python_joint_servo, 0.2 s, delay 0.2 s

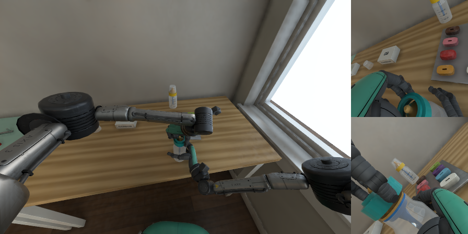R joints 61 33 -117 99 -60 -62 -145, 451 35 76, 40 91 -8, 92 -40 1, 80, tips 15 -1 124, 21 94 125, 4 94 126, -13 95 122, -27 92 108. L joints 85 16 -96 103 53 -110 130, 437 12 152, -1 1 -100, -71 -71 0, 51, tips 16 -11 125, 24 -78 125, 7 -78 125, -10 -43 56, -22 -42 51. Torso joints 292. Base. Head 4 38. Camera 120 6 574, 74 5 -67, 7 -100 -1
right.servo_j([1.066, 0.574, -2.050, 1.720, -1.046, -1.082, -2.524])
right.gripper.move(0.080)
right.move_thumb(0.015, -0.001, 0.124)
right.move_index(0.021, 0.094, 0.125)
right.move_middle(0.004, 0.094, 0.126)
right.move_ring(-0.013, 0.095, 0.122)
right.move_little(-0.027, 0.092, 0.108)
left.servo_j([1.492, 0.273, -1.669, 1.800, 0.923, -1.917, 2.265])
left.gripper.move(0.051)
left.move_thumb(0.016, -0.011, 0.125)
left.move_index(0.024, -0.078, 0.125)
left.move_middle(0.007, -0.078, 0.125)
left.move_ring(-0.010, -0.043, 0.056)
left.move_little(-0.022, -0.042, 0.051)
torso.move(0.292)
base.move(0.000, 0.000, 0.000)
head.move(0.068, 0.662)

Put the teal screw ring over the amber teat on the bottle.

right.servo_j([1.067, 0.576, -2.050, 1.723, -1.045, -1.082, -2.526])
right.move_index(0.021, 0.095, 0.125)
right.move_little(-0.028, 0.095, 0.106)
left.servo_j([1.530, 0.263, -1.732, 1.789, 0.961, -1.866, 2.294])
left.gripper.move(0.037)
left.move_thumb(0.018, -0.042, 0.119)
left.move_index(0.022, -0.063, 0.122)
left.move_middle(0.006, -0.062, 0.121)
left.move_little(-0.021, -0.041, 0.051)
